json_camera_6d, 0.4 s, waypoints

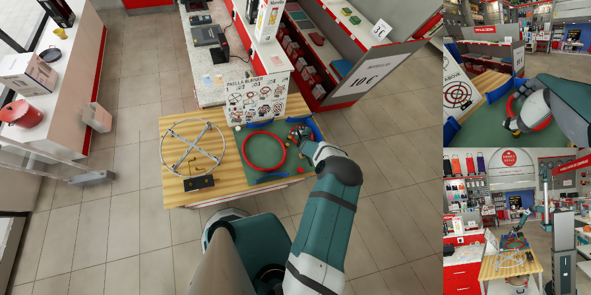R 462 -107 940, -24 -26 93, 93 -33 15, 50, tips 15 15 124, 21 79 125, 4 80 125. Base. Head 77 66. Camera 921, 0 -41 -91
{"arm": {"position": [0.462, -0.107, 0.940], "rotation": [-0.272, -0.905, -0.326, 0.931, -0.334, 0.150], "gripper": 0.050, "thumb": [0.015, 0.015, 0.124], "index": [0.021, 0.079, 0.125], "middle": [0.004, 0.080, 0.125]}, "base": [0.000, 0.000, 0.000], "head": [1.349, 1.149]}

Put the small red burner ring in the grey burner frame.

{"arm": {"position": [0.468, -0.070, 0.999], "rotation": [-0.266, -0.908, -0.325, 0.934, -0.326, 0.147], "gripper": 0.050, "thumb": [0.015, 0.015, 0.124], "index": [0.021, 0.079, 0.125], "middle": [0.004, 0.079, 0.125]}, "base": [0.000, 0.000, 0.000], "head": [1.349, 1.149]}
